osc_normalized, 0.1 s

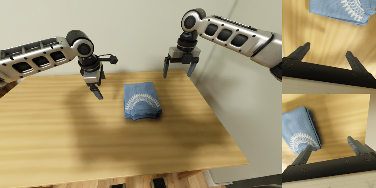R 503 -229 983, 0 0 -100, -2 -100 0, 109. L 506 130 943, 21 -1 -98, -98 1 -21, 110. Base. Head -7 45. Camera 121 -10 1254, 71 -9 -70, -12 -99 0

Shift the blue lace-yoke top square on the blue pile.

done
